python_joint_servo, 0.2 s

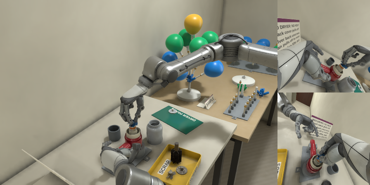R joints 84 38 -79 93 87 -41 15, 688 61 176, -5 14 -99, 50 86 9, 6, tips 17 39 134, 25 58 135, 7 62 135, -11 46 60. L joints 17 52 -33 118 17 -27 114, 644 187 152, 32 -88 -34, -94 -34 0, 55, tips 11 -2 134, 16 -100 135, 6 -47 80, -11 -44 71. Torso joints 692. Base. Camera 158 702 735, 54 -70 -46, -80 -59 -4
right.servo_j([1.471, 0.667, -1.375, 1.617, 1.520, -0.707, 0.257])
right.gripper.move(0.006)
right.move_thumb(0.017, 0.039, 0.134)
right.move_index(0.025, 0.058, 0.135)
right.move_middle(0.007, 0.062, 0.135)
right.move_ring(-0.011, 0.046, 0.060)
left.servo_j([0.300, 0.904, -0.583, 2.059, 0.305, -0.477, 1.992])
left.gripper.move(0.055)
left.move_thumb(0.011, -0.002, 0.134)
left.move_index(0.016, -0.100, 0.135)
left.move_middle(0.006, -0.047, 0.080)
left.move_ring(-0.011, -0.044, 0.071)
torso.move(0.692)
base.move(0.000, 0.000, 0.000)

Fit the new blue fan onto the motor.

right.servo_j([1.469, 0.665, -1.377, 1.614, 1.525, -0.717, 0.252])
right.move_thumb(0.017, 0.038, 0.134)
right.move_index(0.025, 0.059, 0.135)
right.move_ring(-0.011, 0.046, 0.061)
left.servo_j([0.303, 0.906, -0.583, 2.061, 0.307, -0.479, 1.993])
left.move_middle(0.006, -0.047, 0.079)
torso.move(0.691)
